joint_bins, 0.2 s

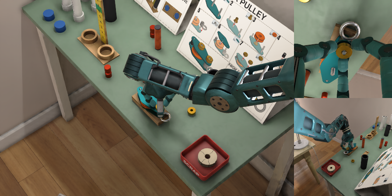R joints -17 39 48 -35 -108 -64, 544 79 62, 0 0 -100, 24 97 0, 28, tips 0 -20 150, 21 12 151, -19 11 151. Torso joints 706. Base. Camera -105 724 1316, 45 -41 -80, -70 -71 -3

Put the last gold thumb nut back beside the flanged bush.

127 124 137 124 133 113 53 128 126 129 128 128 129 127 128 129 128 128 128 128
